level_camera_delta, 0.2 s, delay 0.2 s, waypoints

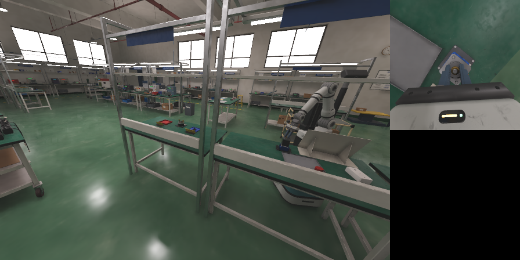R 988 535 1245, -31 95 -8, -23 0 97, 21. Base. Camera 1492, 1 37 93, 100 -3 0

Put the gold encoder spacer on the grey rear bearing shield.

R500501500500499500511 B501500500
